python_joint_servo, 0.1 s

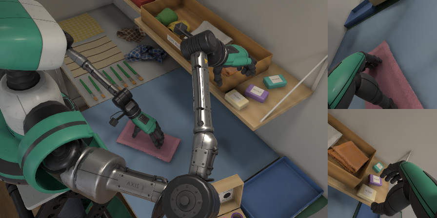R joints 107 64 -74 116 69 -83 51, 500 -222 503, 21 -1 -98, 98 -1 21, 61, tips 15 9 124, 21 85 125, 4 85 125, -13 86 121, -28 88 109. L joints 55 43 -97 107 40 -34 21, 359 23 23, 0 0 -100, -50 86 0, 96, tips 15 12 123, 21 -106 124, 4 -107 125, -13 -107 122, -28 -101 104. Torso joints 348. Base. Camera -26 -653 1092, 38 55 -75, 83 -56 1
right.servo_j([1.860, 1.109, -1.299, 2.017, 1.210, -1.445, 0.897])
right.gripper.move(0.061)
right.move_thumb(0.015, 0.009, 0.124)
right.move_index(0.021, 0.085, 0.125)
right.move_middle(0.004, 0.085, 0.125)
right.move_ring(-0.013, 0.086, 0.121)
right.move_little(-0.028, 0.088, 0.109)
left.servo_j([0.966, 0.756, -1.687, 1.865, 0.696, -0.585, 0.370])
left.gripper.move(0.096)
left.move_thumb(0.015, 0.012, 0.123)
left.move_index(0.021, -0.106, 0.124)
left.move_middle(0.004, -0.107, 0.125)
left.move_ring(-0.013, -0.107, 0.122)
left.move_little(-0.028, -0.101, 0.104)
torso.move(0.348)
base.move(0.000, 0.000, 0.000)

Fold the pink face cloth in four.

right.gripper.move(0.062)
right.move_middle(0.004, 0.085, 0.126)
right.move_ring(-0.013, 0.085, 0.121)
left.servo_j([0.963, 0.753, -1.688, 1.858, 0.694, -0.581, 0.368])
left.move_thumb(0.015, 0.013, 0.123)
left.move_index(0.021, -0.105, 0.124)
left.move_little(-0.028, -0.104, 0.102)
